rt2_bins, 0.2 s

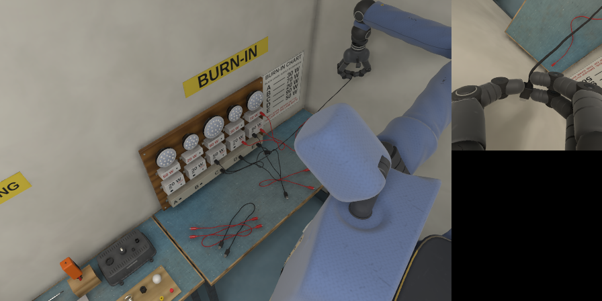R 417 -999 452, 3 -21 -98, 89 45 -7, 8, tips 0 -15 159, 15 14 160, -15 17 161. Base. Camera 8 395 1424, 47 -50 -73, -78 -61 -8

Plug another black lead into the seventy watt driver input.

0 130 132 131 128 128 128 255 128 128 128 128 128 128 128 128 128 128 128 128
